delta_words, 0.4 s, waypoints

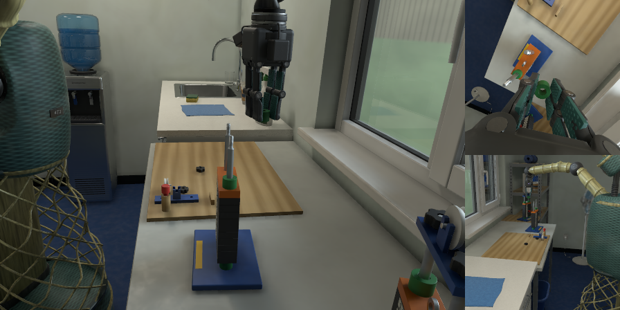R 65 150 667, 0 100 0, 91 0 41, 24. Base. Camera 494, 1 35 94, 100 -4 0

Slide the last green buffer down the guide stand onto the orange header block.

R left 63 down 7 away 26 close 10 B500500500
